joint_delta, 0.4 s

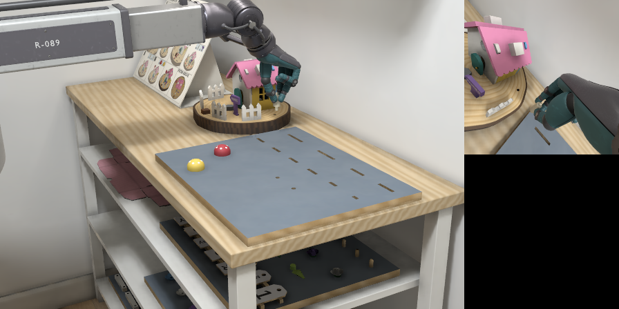R joints 7 91 132 14 -57 -24, 761 -36 97, 0 0 -100, 98 22 0, 4, tips 15 38 121, 23 62 123, 6 52 122, -8 30 66, -17 31 58. Torso joints 583. Base. Camera 16 -1266 505, 42 83 -36, 89 -46 -3

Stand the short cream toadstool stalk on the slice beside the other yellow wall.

R442484525465529566496t501505498i499495499m500500500r500500499l501500501 B500500500
